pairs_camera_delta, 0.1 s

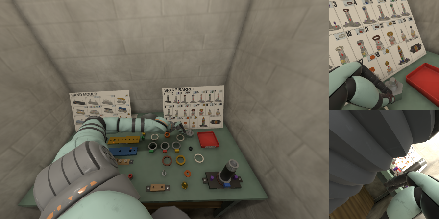R 245 553 291, 2 50 87, -21 -85 49, 81, tips 13 -10 103, 18 89 104, 3 90 105. L 122 141 694, 62 70 34, -25 60 -76, 0, tips 13 -34 105, 14 -43 105, 5 -37 60. Base. Head 45 36. Camera 637, -5 -78 -63

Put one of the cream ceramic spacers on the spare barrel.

R: position x=+0 y=+0 z=+0 rotation rx=+0.0 ry=+0.0 rz=+0.0 thumb thumb_x=+0 thumb_y=+0 thumb_z=+0 | L: position x=-12 y=+6 z=+25 rotation rx=-1.4 ry=-0.7 rz=+6.5 grip=+1 thumb thumb_x=+0 thumb_y=-4 thumb_z=-1 index index_x=+1 index_y=+5 index_z=-1 middle middle_x=+0 middle_y=+0 middle_z=-2 | base forward=+0 left=+0 turn_left=+0.0 | head pan=-0.1 tilt=+0.0
